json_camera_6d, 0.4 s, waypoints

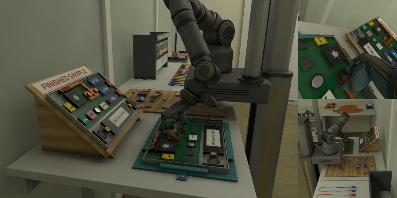R 73 114 761, 4 96 26, -100 4 -1, 5, tips 13 26 92, 16 48 92, 6 38 58. Base. Camera 1124, -1 -95 -30
{"arm": {"position": [0.073, 0.114, 0.761], "rotation": [0.024, 0.264, -0.964, -0.999, 0.045, -0.012], "gripper": 0.005, "thumb": [0.013, 0.026, 0.092], "index": [0.016, 0.048, 0.092], "middle": [0.006, 0.038, 0.058]}, "base": [0.000, 0.000, 0.000]}

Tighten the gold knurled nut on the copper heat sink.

{"arm": {"position": [0.073, 0.116, 0.761], "rotation": [0.023, 0.265, -0.964, -0.999, 0.045, -0.012], "gripper": 0.009, "thumb": [0.016, 0.023, 0.091], "index": [0.015, 0.054, 0.091], "middle": [0.006, 0.038, 0.058]}, "base": [0.000, 0.000, 0.000]}
